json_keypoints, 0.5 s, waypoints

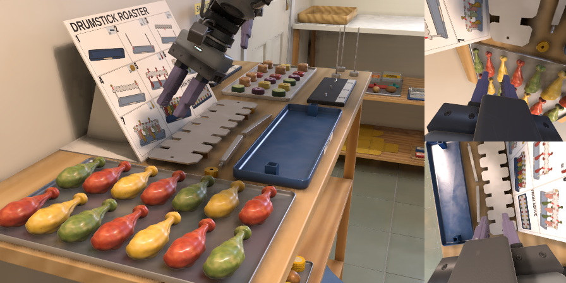R 464 -134 183, -1 44 -90, 100 2 -1, 28. L 454 239 136, 44 28 -85, -90 20 -39, 28. Base. Camera 83 1008 397, 34 -87 -36, -93 -36 0
{"right": {"points": [466.0, -187.0, 290.5, 440.3, -134.0, 183.2, 488.7, -133.2, 182.9]}, "left": {"points": [402.0, 204.7, 238.8, 433.0, 243.4, 127.0, 475.7, 234.1, 145.7]}, "base": [0.0, 0.0, 0.000]}

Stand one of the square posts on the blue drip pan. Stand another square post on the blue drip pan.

{"right": {"points": [425.0, -205.2, 250.4, 417.4, -150.7, 141.1, 447.6, -121.0, 164.5]}, "left": {"points": [376.5, 164.9, 216.5, 428.2, 194.9, 109.8, 446.8, 151.8, 117.3]}, "base": [0.0, 0.2, 0.000]}
